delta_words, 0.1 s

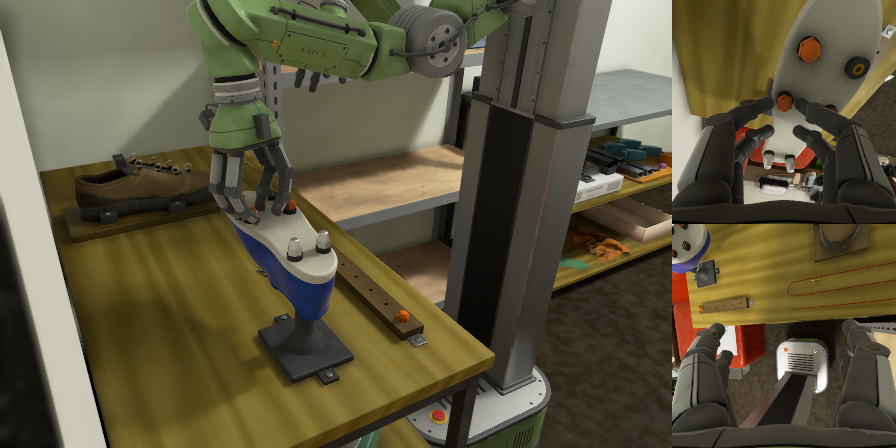R -30 270 1168, -18 87 -45, -44 34 83, 126, tips 18 -74 147, 18 74 147, -18 74 147, -18 -74 147. L -105 342 692, 12 99 -12, 68 0 73, 22, tips 19 19 147, 18 -19 147, -18 -19 147, -18 19 147. Base. Camera 538, 1 47 88, 100 -2 0

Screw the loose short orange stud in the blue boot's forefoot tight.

R right 0 L right 2 away 1 ccw 7 open 1t500500500i500501500m500500500r500500500 B500500500
